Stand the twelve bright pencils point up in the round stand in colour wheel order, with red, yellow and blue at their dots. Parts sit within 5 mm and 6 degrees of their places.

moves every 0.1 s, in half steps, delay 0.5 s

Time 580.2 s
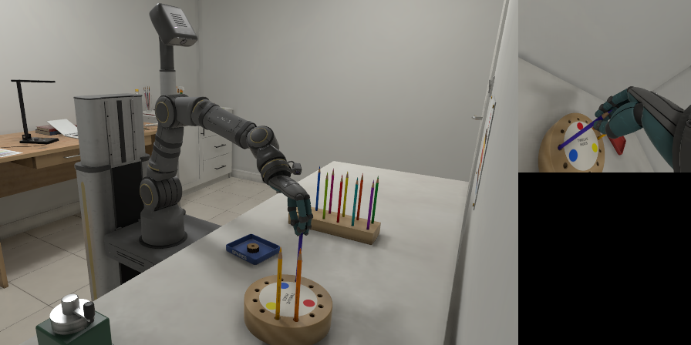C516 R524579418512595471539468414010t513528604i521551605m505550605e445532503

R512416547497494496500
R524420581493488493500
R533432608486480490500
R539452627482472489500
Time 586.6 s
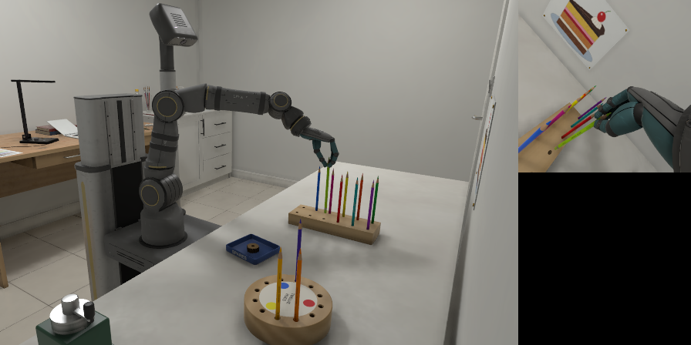C516 R552566504523597490587475459000t513534604i520546606m506547605e439529516

R451482405491518483500
R442480390488524478500
R436482381483530475500
R434484378483534475500
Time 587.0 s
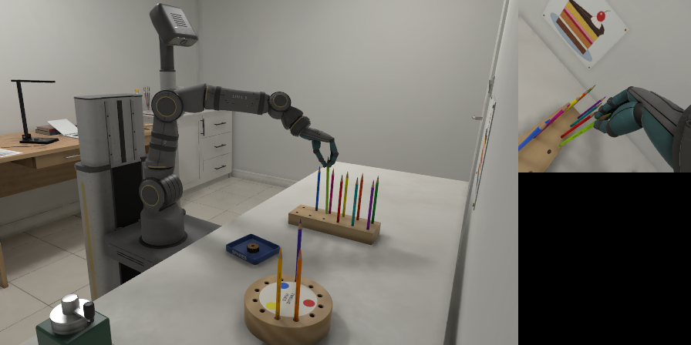C516 R551566502523597489587474458000t513533604i520546605m506547605e437529516

R433488376484536480500
R435490375487538486500
R437492375492540491500
R437494373495544497500
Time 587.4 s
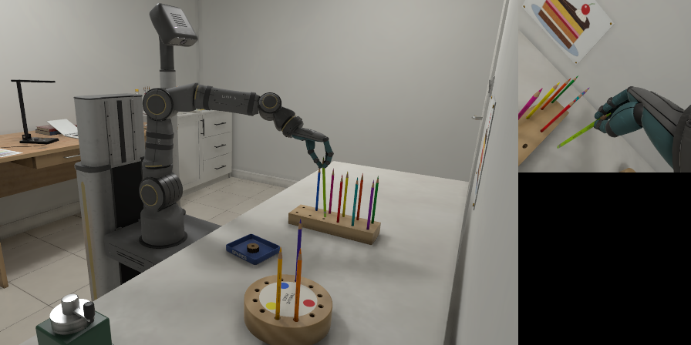C516 R544563488531594483580465452000t513533604i520545605m506547605e429528519

R437496373500544500500
R439498371500544502500
R439498371505544503500
R439500371507544505500
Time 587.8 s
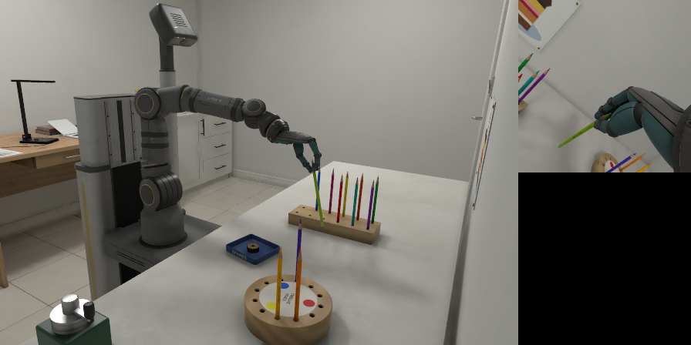C516 R534561468536588469565453441000t512533604i520546605m506547605e425529523

R439502371516540507500
R441506370522538510500
R441508370528534511500
R441512370531532513500
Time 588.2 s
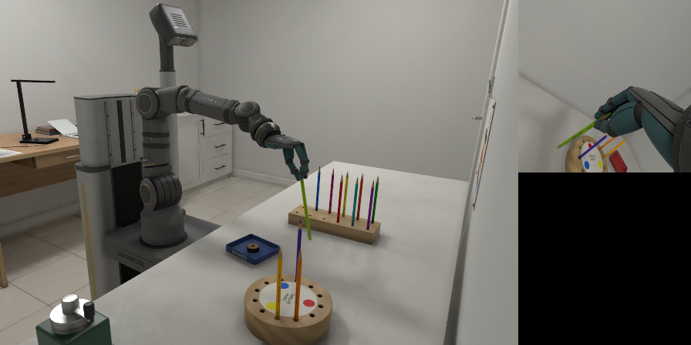C516 R524560448528588461549452428000t512533604i520545605m506547605e428528521

R442516376528526509500
R445520384521520506500
R455522406513512504500
R467524431
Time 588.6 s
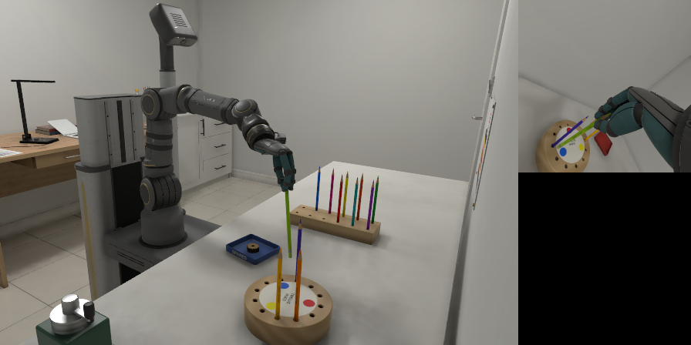C516 R515561428516592464534461414000t512533604i520545605m506547605e435529512

R481522459
R490520479
R497516492
hold
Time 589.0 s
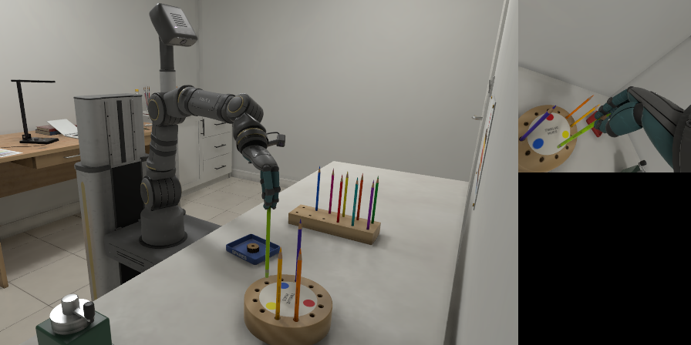C516 R505564409506597477523476406000t512533604i520545605m506547605e441531500

hold
R500502500
hold
hold
